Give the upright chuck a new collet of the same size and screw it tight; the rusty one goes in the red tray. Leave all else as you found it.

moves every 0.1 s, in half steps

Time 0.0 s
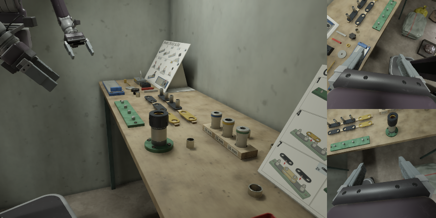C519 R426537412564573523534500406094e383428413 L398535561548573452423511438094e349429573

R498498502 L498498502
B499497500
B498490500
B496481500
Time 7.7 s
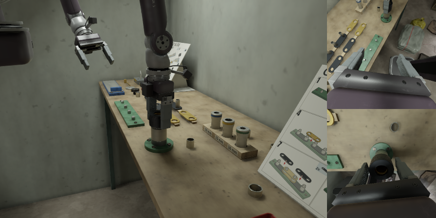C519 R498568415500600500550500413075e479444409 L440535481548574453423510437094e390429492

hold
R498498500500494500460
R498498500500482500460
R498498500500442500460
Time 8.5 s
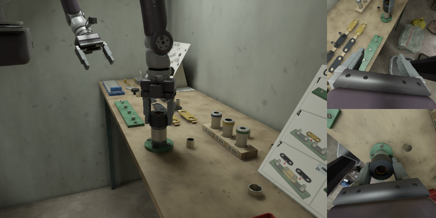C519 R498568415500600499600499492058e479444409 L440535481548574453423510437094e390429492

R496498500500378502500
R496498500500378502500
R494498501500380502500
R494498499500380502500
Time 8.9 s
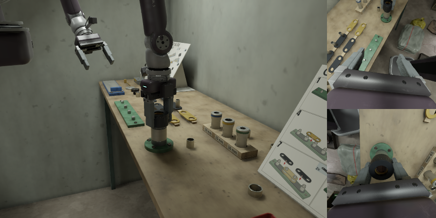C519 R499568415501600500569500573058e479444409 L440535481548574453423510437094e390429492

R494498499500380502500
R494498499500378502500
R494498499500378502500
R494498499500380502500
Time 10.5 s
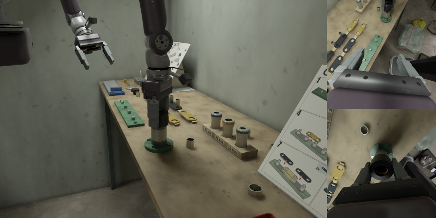C519 R498568415500600500469500405058e479443408 L440535481548574453423510437094e390429492

R496498498498388500500
R496498498500428500500
hold
hold
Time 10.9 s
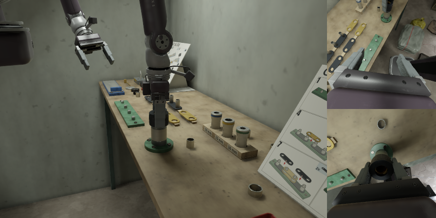C519 R498568415500600500512500401058e479443408 L440535481548574453423510437094e390429492

hold
hold
R498498500500500500500
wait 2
R496498498500506500510
R496498498500520500500
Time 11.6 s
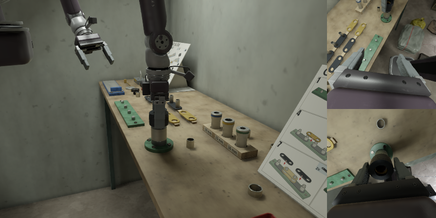C519 R498568415500600500509500400068e479443408 L440535481548574453423510437094e390429492

R498498500500558500500
R500498502498598500500
R500498500498616500500
R498498500500620498500
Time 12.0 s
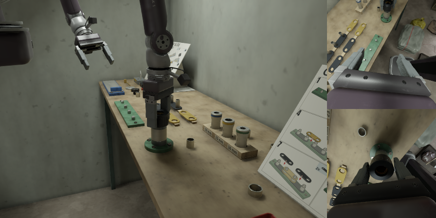C519 R498568415500600500442500419068e479444408 L440535481548574453423510437094e390429492

R498498500500620498500
R498498500500620500500
R498498500500622500500
R498498500498620500500
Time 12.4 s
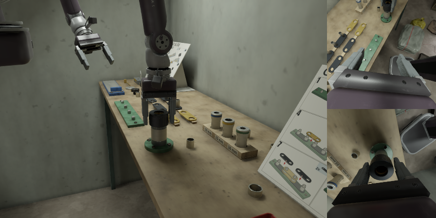C519 R498568415500600500401500483068e478444408 L440535481548574453423510437094e390429492

R498498500498620500500
R498498498500620500500
R498498498500620498500
R498498500500620498500
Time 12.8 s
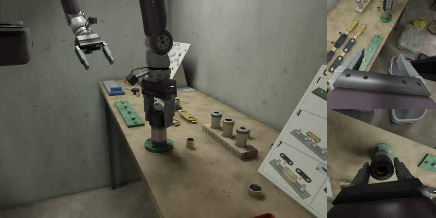C519 R498568415500600500433501574068e478444408 L440535481548574453423510437094e390429492

R498498500500620500500
R498498500500622500500
R498498500500622500500
R498498500500620500500
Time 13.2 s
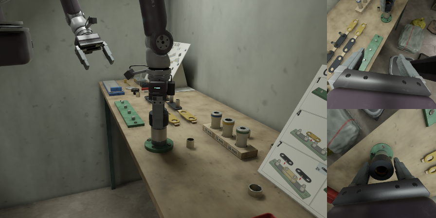C519 R498568415500600500516500599068e478444408 L440535481548574453423510437094e390429492

R498498498500620500500
R498498498500620498500
R496498500500620498500
R496498500500622500500
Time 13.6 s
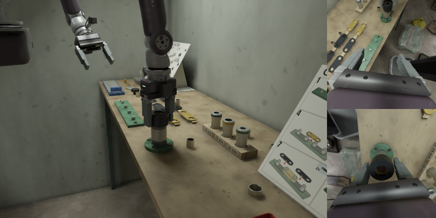C519 R498568415500600500587500549068e478444408 L440535481548574453423510437094e390429492

R498498500500620500500
R498498500500620500500
R498498500500622500500
R498498498498622500500
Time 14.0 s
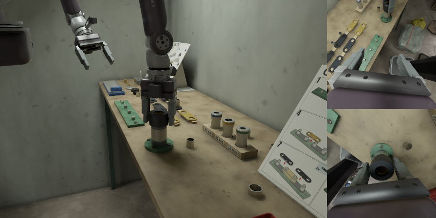C519 R498568415500600500593500463068e478444408 L440535481548574453423510437094e390429492

R498498498498620500500
R498498500500612498500
R498498500500570498500
R498498500500526500500
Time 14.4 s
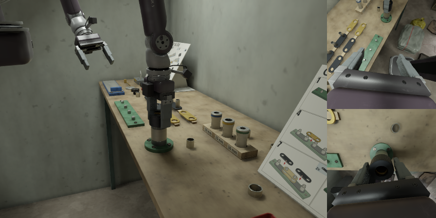C519 R498568415500600500552500414068e478444408 L440535481548574453423510437094e390429492

hold
hold
R498498500500494498460
R498496500500480498460
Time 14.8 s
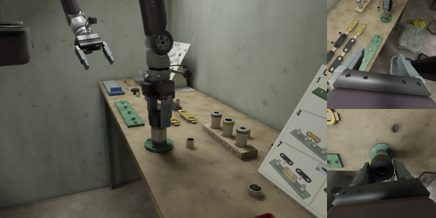C519 R498568415500600500554500416058e478444408 L440535481548574453423510437094e390429492

R496496498500442500460
R496496498500402500490
R496496498500384500490
R496496498500380500490
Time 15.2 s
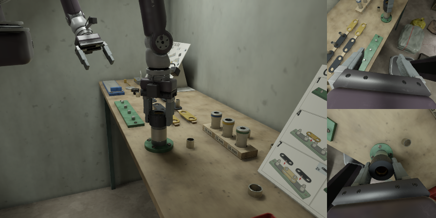C519 R498568415500600500596499471058e478444408 L440535481548574453423510437094e390429492

R496496498500378502500
R498496498500380502500
R498496498500380502500
R498496498500380502500
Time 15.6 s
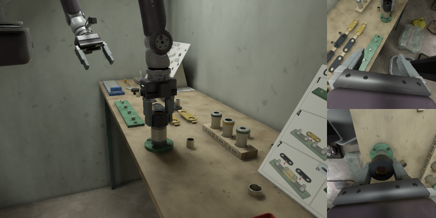C519 R498568415501600500582499557058e477444408 L440535481548574453423510437094e390429492

R498496498500380502500
R498496500500380502500
R498496500500380502500
R498498500500380500500
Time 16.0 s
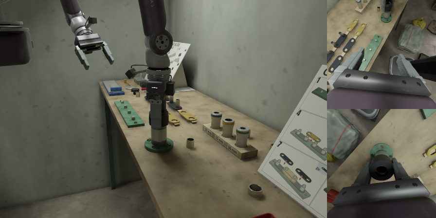C519 R498568415500600500508500600058e477444408 L440535481548574453423511437094e390429492

R498498500500380500500
R498498500500380500500
R498498500500380500500
R498498500500380500500
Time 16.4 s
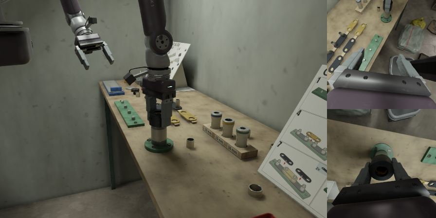C519 R498568415500600500428500569058e477444408 L440535481548574453423511437094e390429492

R498498500500380500500
R498498500500380500500
R498498500500380500500
R498498500500380502500
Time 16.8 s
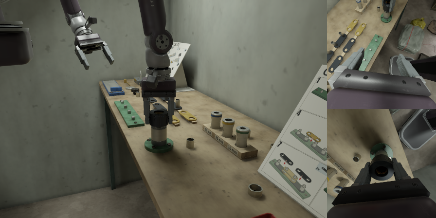C519 R498567415500600500401500487058e477444408 L440535481548574453423511437094e390429492

R498498500500380502500
R496498500500380500500
R496498500500380500500
R496498500500380500500
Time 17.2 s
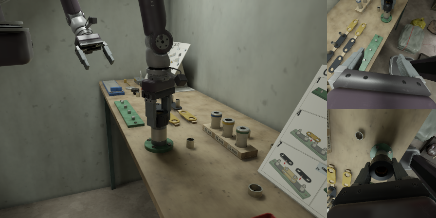C519 R498567415500600500448500415058e477444408 L440535481548574453423510437094e390429492

R496498500500380500500
R496498500500386500500
R496498500500428500500
hold
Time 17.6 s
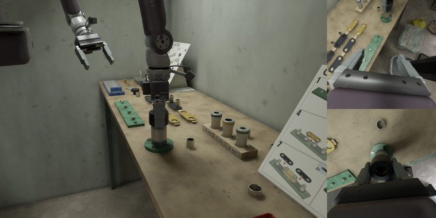C519 R498567415500600500510500401058e477444408 L440535481548574453423510437094e390429492

hold
R496498500500500500500
hold
R496498500500502500510
R496498500500506500500
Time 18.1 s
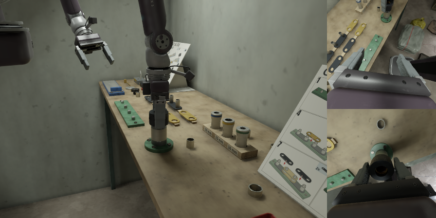C519 R498567415500600500510500401068e477444408 L440535481548574453423510437094e390429492

R498498500500518500500
R500498500500558500500
R500498500500598500500
R498498498500618500500
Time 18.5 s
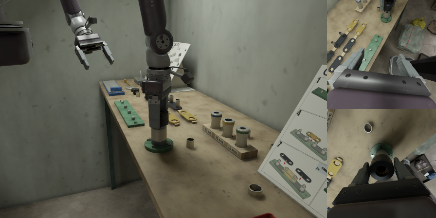C519 R498567415500600500460500408068e477444408 L440535481548574453423510437094e390429492

R498498498498620500500
R498498500498620500500
R498498500500620498500
R496498500500620498500
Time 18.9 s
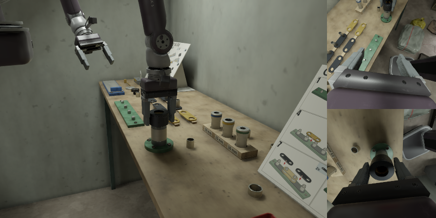C519 R498567415500600500404500474068e477444408 L440535481548574453423510437094e390429492

R496498500500620500500
R498498500500620500500
R498498498500622500500
R498498498500622500500
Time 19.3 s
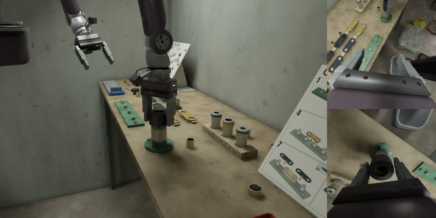C519 R498567415500600500419500559068e476444408 L440535481548574453423510437094e390429492

R498498500500620500500
R498498500500620500500
R498498500500620500500
R498498500500620500500
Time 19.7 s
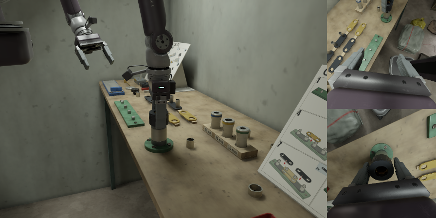C519 R498567415500600500495500600068e476444408 L440535481548574453423510437094e390429492

R498498500500620500500
R498498498498620500500
R498498498498620500500
R498498500500620498500
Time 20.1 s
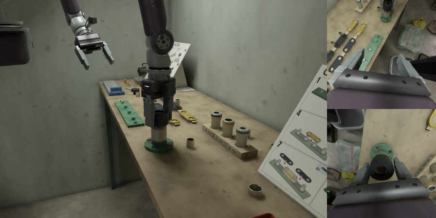C519 R498567415500600499574501567068e476444408 L440535481548574453423510437094e390429492

R498496500500620498500
R496496500500620500500
R496498500500620500500
R498500498500622498500
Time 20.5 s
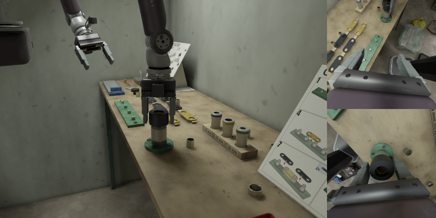C519 R498567415500600500599500484068e476444408 L440535481548574453423510437094e390429492

R498498498500622498500
R498498500500620500500
R498498500500612500500
R498498500498570500500
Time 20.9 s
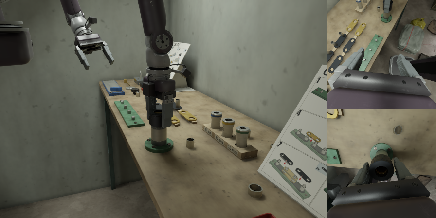C519 R498567415500600500555500416068e476444407 L440535481548574453423510437094e390429492

R498498500500526500500
hold
hold
R498498498500494498460
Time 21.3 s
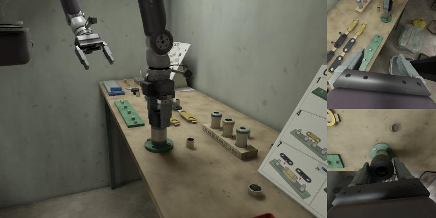C519 R498567415500600500551500414068e476444407 L440535481548574453423510437094e390429492

R498498498500480500460
R498498500500442500460
R498498500500402500490
R498498500500384500490
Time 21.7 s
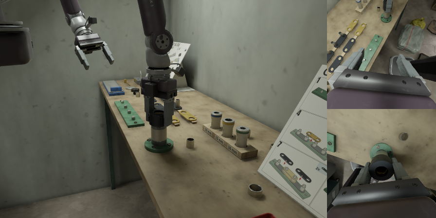C519 R498567415500600500587500450058e476444407 L440535481548574453423511437094e390429492

R498498500500380500490
R498498500500378500500
R498498500500380500500
R498498500500380500500
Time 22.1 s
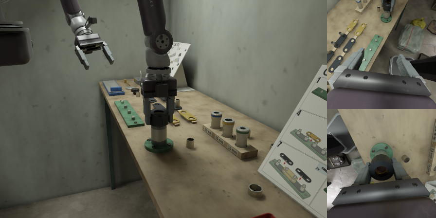C519 R498567415500600500593500536058e476444408 L440535481548574453423510437094e390429492

R498498500500380502500
R498498500500380502500
R498498500500380502500
R498498500500380502500
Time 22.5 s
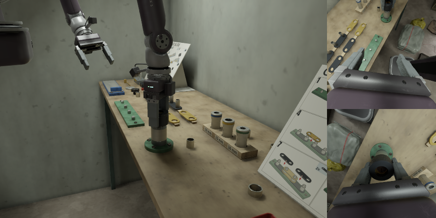C519 R498567415501600500531500595058e476444407 L440535481548574453423511437094e390429492

R498498500500380502500
R498498500500380502500
R498498500500380502500
R498498500500380500500
